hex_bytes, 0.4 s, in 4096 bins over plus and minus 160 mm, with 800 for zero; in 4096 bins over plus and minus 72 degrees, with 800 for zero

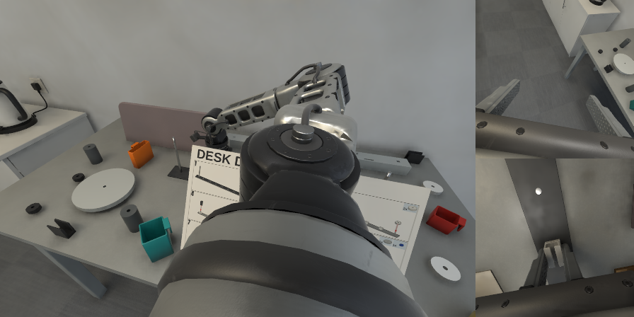R -63 477 516, 0 100 1, 27 -1 96, 23. L -481 126 -215, -51 69 51, 71 0 71, 110. Base. Head -75 38. Camera 1252, 0 62 79, 100 0 0

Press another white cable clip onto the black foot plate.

8027FE88C800800800DC4800800800800800800000800800800800800
